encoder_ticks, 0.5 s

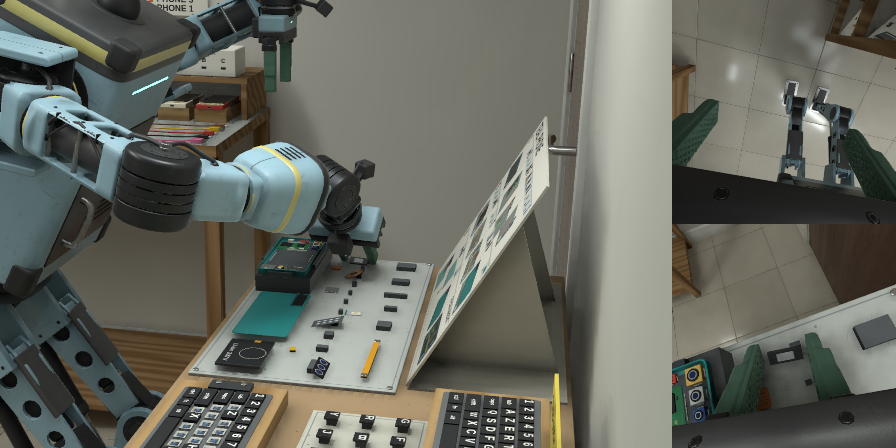R joints 106 41 -94 101 -81 40 -29, 526 -52 873, 12 68 -72, 99 -17 1, 38. L joints 140 57 -77 131 122 -105 80, 329 231 1105, 0 0 -100, 0 -100 0, 110. Torso joints 400. Base. Camera 756 -1616 1405, -16 94 -29, 98 17 1
3258,2509,980,3198,1129,2507,1717,38,3647,2694,1172,3538,3434,854,2957,110,400,0,0,2048

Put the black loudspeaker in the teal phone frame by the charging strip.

3254,2510,982,3198,1133,2503,1711,25,3647,2694,1172,3538,3434,854,2957,110,400,0,0,2048
